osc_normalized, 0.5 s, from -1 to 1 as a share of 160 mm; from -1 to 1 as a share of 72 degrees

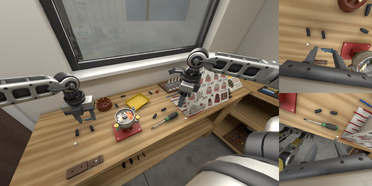R 329 -380 188, 0 0 -100, 53 -85 0, 55. L 483 62 125, 1 0 -100, -17 -99 0, 51. Base. Head -27 38. Camera 117 -39 505, 71 -35 -61, -45 -89 0

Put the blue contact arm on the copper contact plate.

[0.000, 0.000, 0.000, 0.000, 0.000, 0.000, 0.01, -0.105, -0.340, 0.170, 0.004, 0.000, -0.292, 0.26, 0.000, 0.000, 0.000, 0.000, 0.000]
